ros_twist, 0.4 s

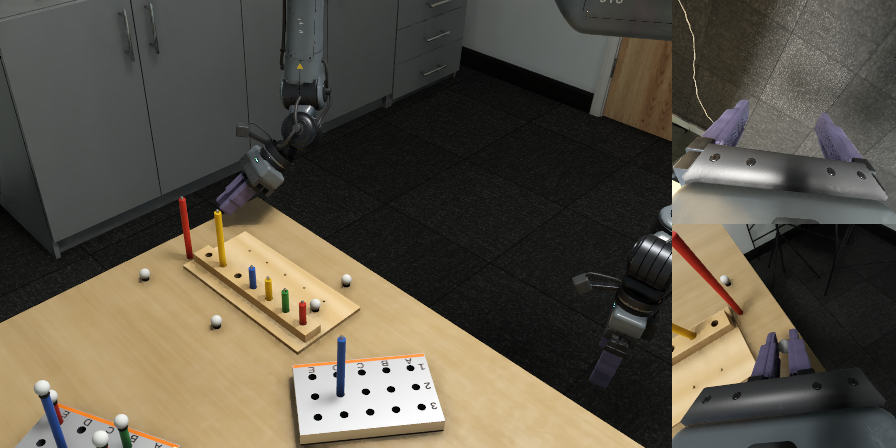R 188 -720 787, 40 -65 -64, -85 -53 0, 17. L 383 2 702, 8 -15 -99, -95 27 -12, 94. Base. Camera 1294 -296 1594, -79 -15 -59, -19 98 1

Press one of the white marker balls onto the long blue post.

right_twist: {linear: {x: 0.180, y: 0.136, z: 0.081}, angular: {x: 0.00, y: 0.00, z: 0.18}}
right_gripper: {position: 0.000}
left_twist: {linear: {x: 0.000, y: 0.000, z: 0.000}, angular: {x: 0.00, y: 0.00, z: 0.00}}
left_gripper: {position: 0.094}
cmd_vel: {linear: {x: 0.000, y: 0.000}, angular: {z: 0.000}}
